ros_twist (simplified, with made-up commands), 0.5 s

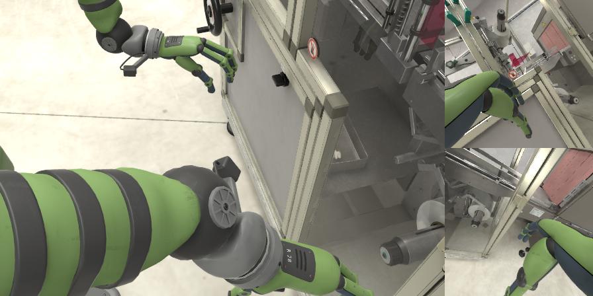R 657 2 951, 0 0 -100, 100 0 0, 118, tips 15 -28 141, 23 110 144, 6 110 144. L 512 522 833, 68 -2 -74, -74 2 -68, 46, tips 15 -5 146, 23 -66 144, 6 -66 144. Camera 599 -185 1483, -8 62 -78, 99 10 -2

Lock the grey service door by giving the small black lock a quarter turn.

right_twist: {linear: {x: 0.000, y: 0.000, z: 0.000}, angular: {x: 0.00, y: 0.00, z: 0.00}}
right_gripper: {position: 0.118}
right_thumb: {thumb_x: 0.000, thumb_y: 0.000, thumb_z: 0.000}
right_index: {index_x: 0.000, index_y: 0.000, index_z: 0.000}
right_middle: {middle_x: 0.000, middle_y: 0.000, middle_z: 0.000}
left_twist: {linear: {x: 0.061, y: 0.051, z: -0.050}, angular: {x: 0.11, y: -0.68, z: 0.26}}
left_gripper: {position: 0.029}
left_thumb: {thumb_x: 0.000, thumb_y: -0.012, thumb_z: 0.001}
left_index: {index_x: 0.000, index_y: -0.001, index_z: 0.000}
left_middle: {middle_x: 0.000, middle_y: -0.002, middle_z: 0.000}
